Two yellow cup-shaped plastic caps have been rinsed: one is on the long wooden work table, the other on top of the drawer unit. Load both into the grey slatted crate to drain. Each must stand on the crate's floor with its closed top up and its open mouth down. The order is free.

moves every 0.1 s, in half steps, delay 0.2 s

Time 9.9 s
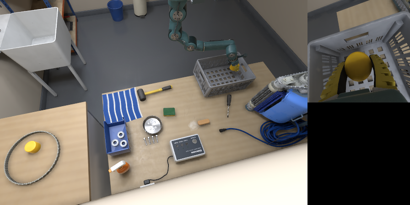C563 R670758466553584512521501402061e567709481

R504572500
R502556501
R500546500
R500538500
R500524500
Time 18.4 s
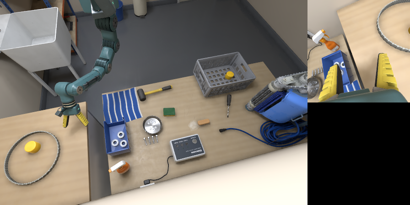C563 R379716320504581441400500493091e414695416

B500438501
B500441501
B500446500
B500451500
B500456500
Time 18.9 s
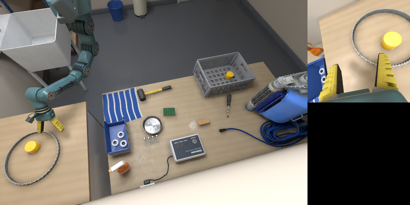C563 R346716312504581441400500493091e380695408

B500461500
B500467500
B500473500
B500480500
B500486500
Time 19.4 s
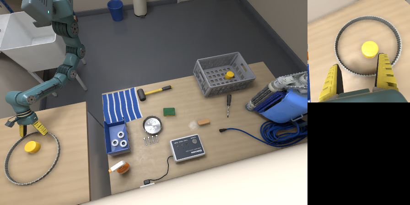C563 R325716307504581441400500493091e358695403

B500493500
hold
hold
hold
hold
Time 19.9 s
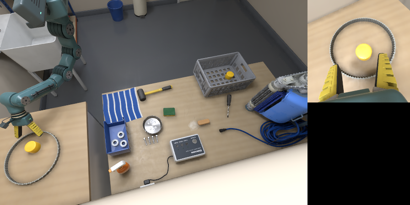C563 R321716305504581441400500493091e352695401

R489510489504502501500
R476524478506504500500
R477542466506504500500
R487554461506504500500
R497556463
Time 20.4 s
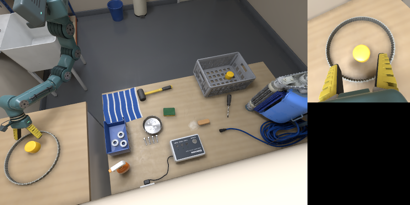C563 R317719302503583444400500494091e351694399

R499546470
R500540477
R501532479
R502518488
hold
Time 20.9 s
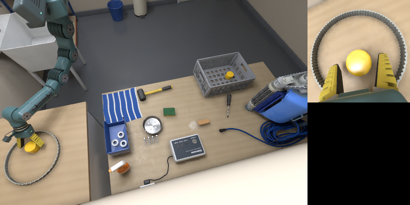C563 R316731294502584446400500496091e349692392

hold
R500500500500500500469
hold
hold
hold
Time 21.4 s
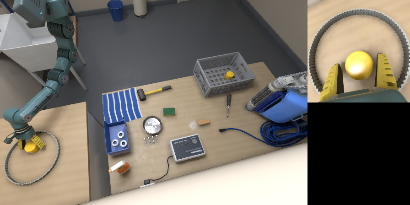C563 R317734293502584446400500496083e349692391

hold
hold
hold
R500498500500500500495
hold
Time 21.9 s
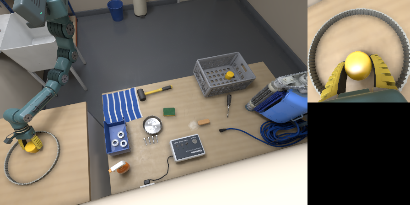C563 R317734293502584446400500496061e349692391

hold
hold
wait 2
R505482504500498500500
R512460509
R526436516498496499500
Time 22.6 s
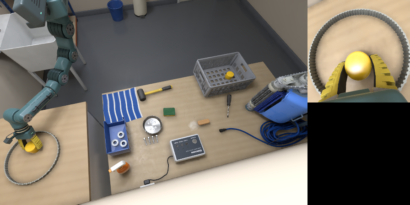C563 R317733293502584446400500496061e349692391

R539426527498494499500
R558438543498492499500
R576458554500488500500
R587480563500486500500
R589494564501484498500
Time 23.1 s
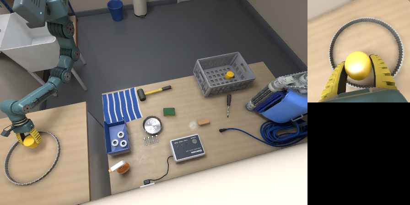C563 R325718299504583444400499492061e353693396

R590502566501482498500
R590502566501482498500
R592502567503480499500
R592502567503478499500
R592502567501478498500
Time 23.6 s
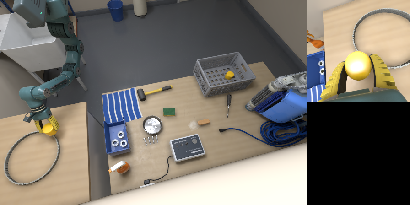C563 R346715314511582444402499479061e362701413

R592502567501476498500
R590502566501474498500
R590502566501474498500
R592502567501472498500
R592502567501470498500
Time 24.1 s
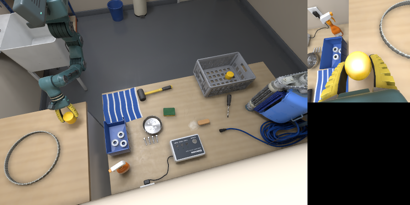C563 R373715334523583448409499458061e366705429

R592502567501468498500
R592502569503468499500
R592500567503466499500
R592500567501466498500
R592502567501466498500
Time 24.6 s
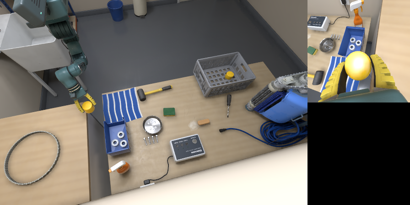C563 R397716352535583456423499436061e365707440

R594502569501464498500
R594502569501464498500
R592502569501464498500
R592502567501464498500
R592500567501464498500
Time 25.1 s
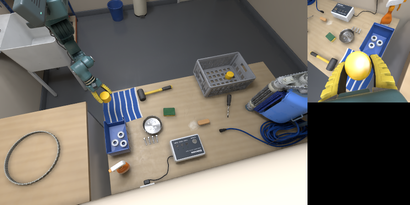C563 R422716370547583469447499415061e364707444

R592500569501466498500
R592500569503468499500
R592502569503468499500
R592500569501470498500
R592502569501472498500
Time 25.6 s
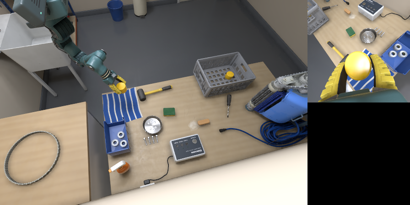C563 R444716386554582484472499404061e368707441

R592500569501472498500
R592500569501474498500
R592500569501476498500
R589502565501478498500
R584500561501480498500
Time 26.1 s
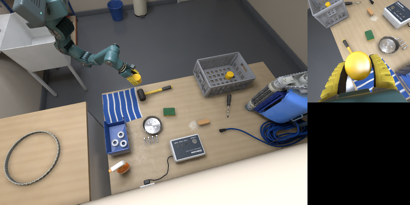C563 R470716406557582500500500400061e381705439

R568500551501484498500
R550500538501490498500
R526500521501494498500
hold
hold
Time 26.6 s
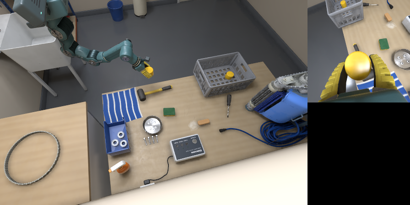C563 R490716421556582509516500401061e394701439

hold
B500502500
B500507500
B500514500
B500521500
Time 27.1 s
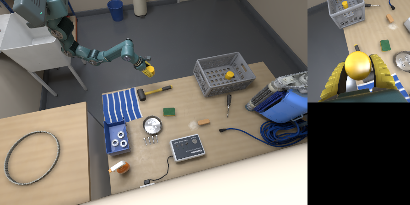C563 R491716421557582510517500401061e395701440

B500528500
B500535500
B500541500
B500547500
B500552500
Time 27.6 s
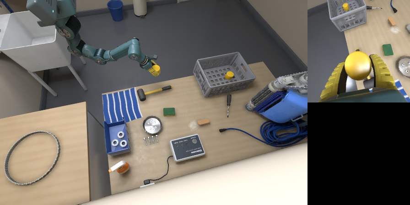C563 R503716424557582510517500401061e407701442

B500557500
B500562500
B500565500
B500568500
B500570499
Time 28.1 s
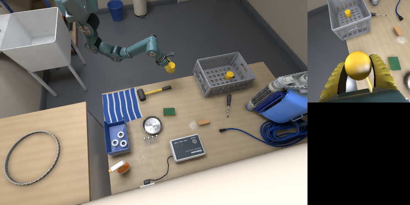C563 R531716431557582510517500401061e435701449

B501572499
B501572500
B500572500
B499572500
B500571500
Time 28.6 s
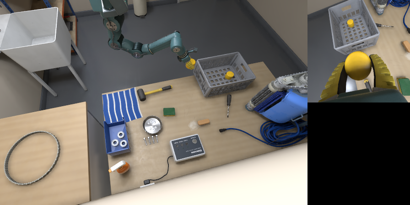C563 R568716439557582510517500401061e472701458

B501568500
B500565500
B500562500
B500558500
B500553500
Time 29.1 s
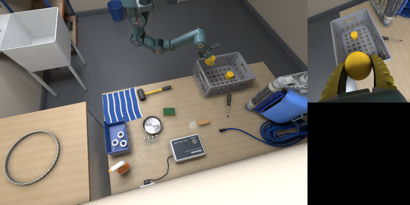C563 R605716448557582510517500401061e509701467

B500548500
B500542500
B500536500
B500529500
B500522500
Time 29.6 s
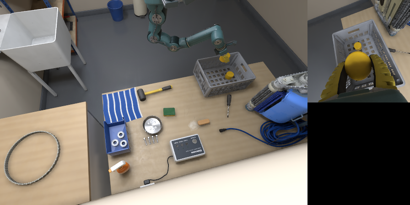C563 R632716455557582510517500401061e536701473

B500515500
B500508500
hold
hold
hold
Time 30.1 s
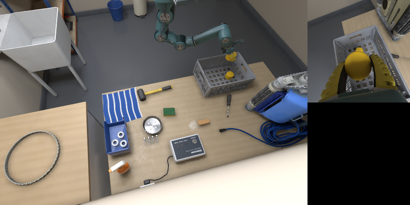C563 R643716458557582510517500401061e546701476

hold
hold
R503520499
R503544497499500502500
R506572496
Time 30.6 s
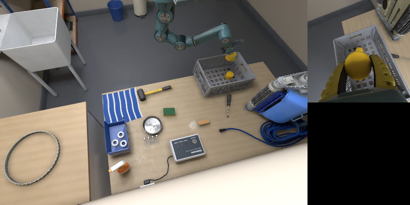C563 R643716457557582510517500401061e546701476

R508590495499502502500
R509604493499502502500
R511606493499500502500
R511608493499500502500
R508608495
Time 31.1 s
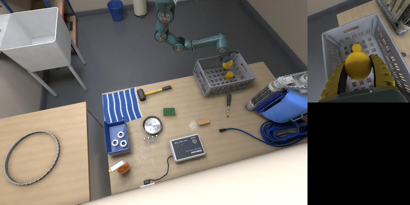C563 R645739456555583509516500401061e544706476

R508606497
R508602497500502500500
R508594497
R507586498
R504570500
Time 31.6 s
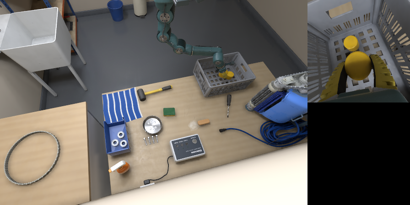C563 R647767455553584509516501401061e546710476

R502552501
R500542500
R500538500
R500524500
R500512500500500500522
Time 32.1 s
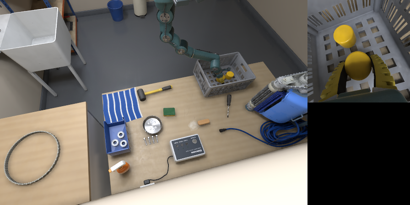C563 R648783455554584509516501401061e550711475

hold
hold
hold
hold
hold
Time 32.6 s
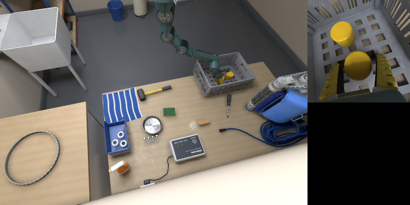C563 R648786455554584509516501401084e551711475

R497480501
R496458500
R494436500
R491420501
R489404502
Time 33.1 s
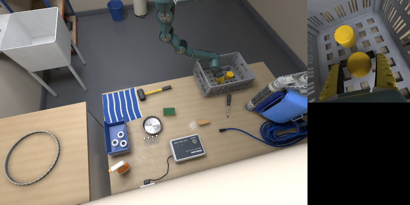C563 R647779455554584509516501401084e549711475

R483398504500500500503
R479398505
R474400505500498500503
R473398505501498498500
R470400506
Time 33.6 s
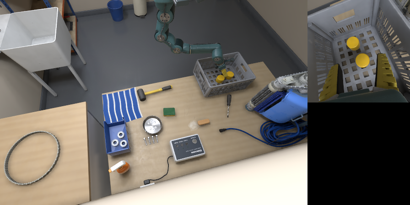C563 R643753456554583509515500401089e541710476

R470406506501500498500
R473410505501500498503
R477428504
R484448503
R493472502
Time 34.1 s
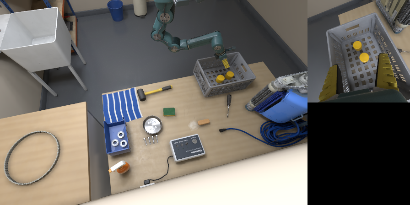C563 R635728457557582509516500401092e536707477

hold
hold
hold
hold
hold
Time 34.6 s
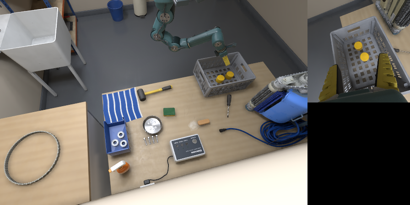C563 R633723457556582509516500401092e537705477

hold
hold
hold
hold
hold
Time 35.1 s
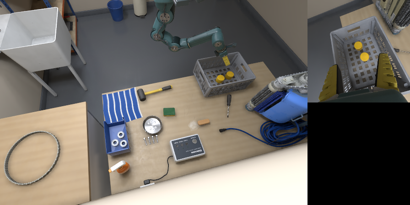C563 R633723457556582509516500401092e537705477

done
